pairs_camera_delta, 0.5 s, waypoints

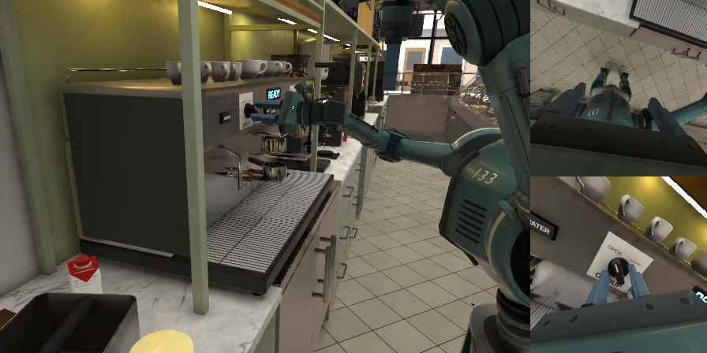R -21 -182 1025, -94 -10 32, 24 -86 44, 34. L 227 -173 679, -1 96 29, 30 -27 91, 110. Camera 550, 1 -96 -29

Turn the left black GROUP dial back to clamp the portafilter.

R: position x=-6 y=-1 z=+2 rotation rx=-0.1 ry=+0.0 rz=+0.0 | L: position x=+0 y=+0 z=+0
